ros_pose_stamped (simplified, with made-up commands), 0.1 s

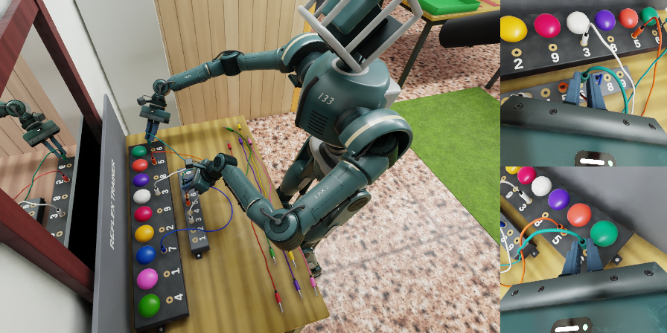R 647 -316 103, 44 57 -70, 79 -61 0, 11. L 539 -29 105, 64 -31 -70, -43 -90 1, 12. Base. Camera 511 611 930, -20 -61 -76, -96 29 2
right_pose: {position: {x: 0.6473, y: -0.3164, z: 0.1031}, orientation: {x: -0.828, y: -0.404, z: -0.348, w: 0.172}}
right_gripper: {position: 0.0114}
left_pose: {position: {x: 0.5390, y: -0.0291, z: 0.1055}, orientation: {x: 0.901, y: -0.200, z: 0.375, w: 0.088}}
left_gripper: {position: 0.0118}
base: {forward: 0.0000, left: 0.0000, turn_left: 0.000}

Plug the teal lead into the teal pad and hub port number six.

right_pose: {position: {x: 0.6458, y: -0.3169, z: 0.1026}, orientation: {x: -0.828, y: -0.405, z: -0.348, w: 0.172}}
right_gripper: {position: 0.0003}
left_pose: {position: {x: 0.5390, y: -0.0276, z: 0.1035}, orientation: {x: 0.901, y: -0.200, z: 0.374, w: 0.087}}
left_gripper: {position: 0.0000}
base: {forward: -0.0002, left: 0.0001, turn_left: 0.000}
